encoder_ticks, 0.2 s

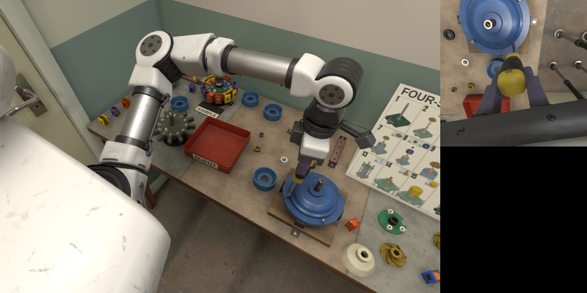R joints -24 112 74 110 63 96 -15, 582 -251 1028, -1 0 -100, -97 -24 1, 30. Torso joints 573. Base. Camera 199 -266 1499, 54 34 -77, 53 -85 -1
1771,3325,2894,3303,2768,3141,1883,30,573,0,0,2048

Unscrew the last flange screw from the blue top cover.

1768,3330,2899,3307,2768,3134,1536,20,572,0,0,2048
